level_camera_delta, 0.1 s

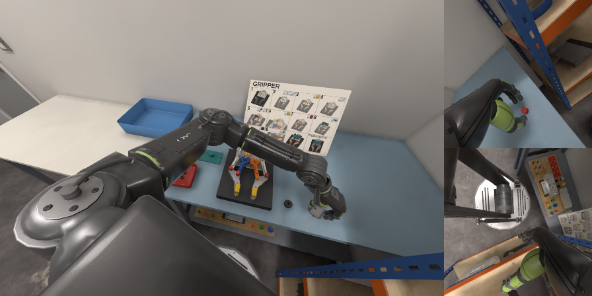R 200 669 -231, 18 76 -63, -23 65 72, 96, tips 15 -12 123, 21 106 124, 4 106 125, -13 107 122, -28 104 102. L 334 531 168, 1 100 0, -94 1 33, 33, tips 15 -23 125, 24 -70 126, 7 -71 125, -10 -41 66, -21 -39 60. Base. Head 33 49. Camera 1424, 0 76 66, 100 0 0

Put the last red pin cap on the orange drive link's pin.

R500500500500500500500 L503507502500500500501t500500500r500500499l500500499 B500500500 E500500
